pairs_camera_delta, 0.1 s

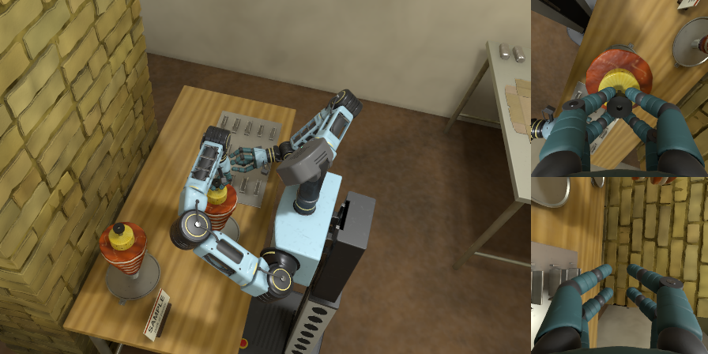R -127 -59 1751, -98 19 -4, -8 -59 -80, 19, tips 19 -18 131, 19 18 131, -19 18 131, -19 -17 131. L -167 19 1486, -10 61 79, -95 18 -26, 11, tips 19 15 130, 19 -13 132, -19 -13 130, -19 11 133. Base. Camera 1531, 10 -61 -78

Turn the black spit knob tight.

R: position x=+0 y=+0 z=+0 rotation rx=+0.1 ry=+0.0 rz=+0.0 grip=+1 thumb thumb_x=+0 thumb_y=+0 thumb_z=+0 index index_x=+0 index_y=+0 index_z=+0 middle middle_x=+0 middle_y=+0 middle_z=+0 ring ring_x=+0 ring_y=+0 ring_z=+0 | L: position x=+0 y=+0 z=+1 rotation rx=-1.4 ry=+8.3 rz=+10.6 grip=-11 thumb thumb_x=+0 thumb_y=-7 thumb_z=-2 index index_x=+0 index_y=+21 index_z=-9 middle middle_x=+0 middle_y=+16 middle_z=-7 ring ring_x=+0 ring_y=-21 ring_z=-10 | base forward=+0 left=+0 turn_left=+0.0
